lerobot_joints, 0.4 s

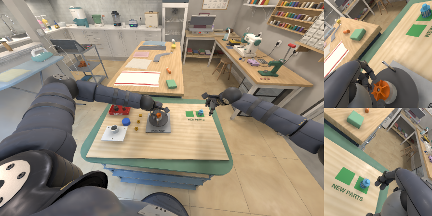R joints 80 25 -90 79 -124 57 -132, 667 -67 163, 0 0 -100, 97 26 0, 59, tips 14 9 124, 24 84 126, 6 83 125, -10 40 66, -21 39 59. L joints 89 52 -115 109 39 -54 80, 554 235 103, 1 3 -100, -100 0 -1, 28, tips 16 -17 107, 16 -76 108, 7 -43 74, -10 -39 64, -21 -39 59. Torso joints 800. Base. Head 22 46. Camera 125 31 653, 65 26 -72, 38 -93 0
{"right_j1.pos": 80.4, "right_j2.pos": 25.2, "right_j3.pos": -89.6, "right_j4.pos": 78.9, "right_j5.pos": -124.4, "right_j6.pos": 57.3, "right_j7.pos": -132.0, "right_grip.pos": 62, "right_thumb_x.pos": 14.5, "right_thumb_y.pos": 9.5, "right_thumb_z.pos": 124.5, "right_index_x.pos": 23.7, "right_index_y.pos": 84.0, "right_index_z.pos": 125.7, "right_middle_x.pos": 6.3, "right_middle_y.pos": 83.3, "right_middle_z.pos": 125.4, "right_ring_x.pos": -9.8, "right_ring_y.pos": 40.4, "right_ring_z.pos": 65.9, "right_little_x.pos": -21.1, "right_little_y.pos": 39.3, "right_little_z.pos": 59.2, "left_j1.pos": 88.8, "left_j2.pos": 52.4, "left_j3.pos": -114.8, "left_j4.pos": 109.2, "left_j5.pos": 39.0, "left_j6.pos": -53.8, "left_j7.pos": 79.6, "left_grip.pos": 29, "left_thumb_x.pos": 16.1, "left_thumb_y.pos": -17.2, "left_thumb_z.pos": 106.7, "left_index_x.pos": 16.4, "left_index_y.pos": -76.3, "left_index_z.pos": 107.8, "left_middle_x.pos": 6.7, "left_middle_y.pos": -43.4, "left_middle_z.pos": 73.6, "left_ring_x.pos": -9.7, "left_ring_y.pos": -39.4, "left_ring_z.pos": 64.4, "left_little_x.pos": -21.2, "left_little_y.pos": -39.1, "left_little_z.pos": 58.9, "t1.pos": 799.7, "forward.pos": 0.0, "left.pos": 0.0, "turn_left.pos": 0.0, "pan.pos": 22.1, "tilt.pos": 45.8}

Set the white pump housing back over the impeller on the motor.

{"right_j1.pos": 80.4, "right_j2.pos": 25.3, "right_j3.pos": -89.6, "right_j4.pos": 78.9, "right_j5.pos": -124.4, "right_j6.pos": 57.2, "right_j7.pos": -132.0, "right_grip.pos": 61, "right_thumb_x.pos": 14.5, "right_thumb_y.pos": 9.4, "right_thumb_z.pos": 124.5, "right_index_x.pos": 23.7, "right_index_y.pos": 84.2, "right_index_z.pos": 125.7, "right_middle_x.pos": 6.3, "right_middle_y.pos": 83.9, "right_middle_z.pos": 125.5, "right_ring_x.pos": -9.8, "right_ring_y.pos": 40.4, "right_ring_z.pos": 66.0, "right_little_x.pos": -20.8, "right_little_y.pos": 39.4, "right_little_z.pos": 59.3, "left_j1.pos": 89.9, "left_j2.pos": 52.8, "left_j3.pos": -114.1, "left_j4.pos": 110.2, "left_j5.pos": 40.3, "left_j6.pos": -55.6, "left_j7.pos": 79.6, "left_grip.pos": 29, "left_thumb_x.pos": 16.3, "left_thumb_y.pos": -17.5, "left_thumb_z.pos": 106.7, "left_index_x.pos": 16.5, "left_index_y.pos": -76.7, "left_index_z.pos": 108.0, "left_middle_x.pos": 6.7, "left_middle_y.pos": -43.6, "left_middle_z.pos": 73.2, "left_ring_x.pos": -9.7, "left_ring_y.pos": -40.4, "left_ring_z.pos": 65.9, "left_little_x.pos": -20.8, "left_little_y.pos": -39.5, "left_little_z.pos": 59.3, "t1.pos": 799.7, "forward.pos": 0.0, "left.pos": 0.0, "turn_left.pos": 0.0, "pan.pos": 22.1, "tilt.pos": 45.8}
